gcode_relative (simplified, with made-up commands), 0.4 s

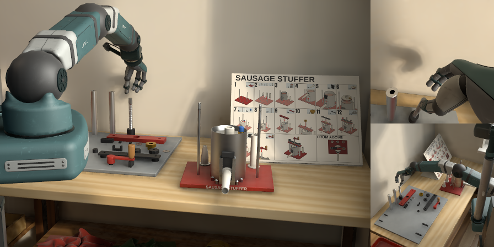R 320 774 1039, -24 24 -94, 71 71 0, 31, tips 15 25 124, 23 71 126, 6 71 125. Base. Camera 149 -1077 1391, 19 95 -25, 98 -19 1

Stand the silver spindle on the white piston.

G91 G1 X-1.4 Y0.3 Z-35.6 A0.0 B0.1 C0.1 S32.7
M100 (index) -0.1 -0.4 -1.1
